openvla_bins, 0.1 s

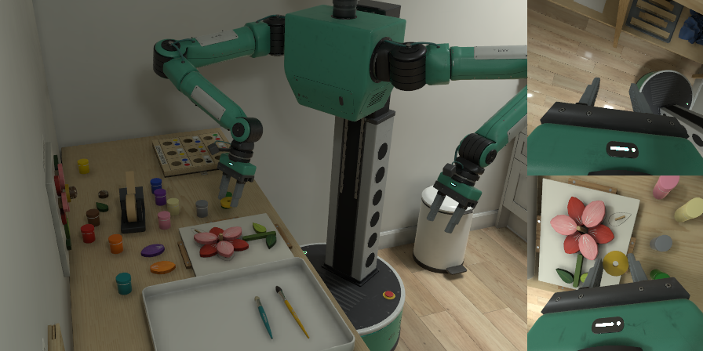R -101 68 1649, -26 93 24, -66 -36 66, 47. L 462 122 1502, -37 89 25, -48 -42 77, 56. Base. Camera 936, 1 -88 -47

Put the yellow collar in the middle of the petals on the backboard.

125 139 112 128 121 124 85 128 128 128 128 128 128 129 128 128 128
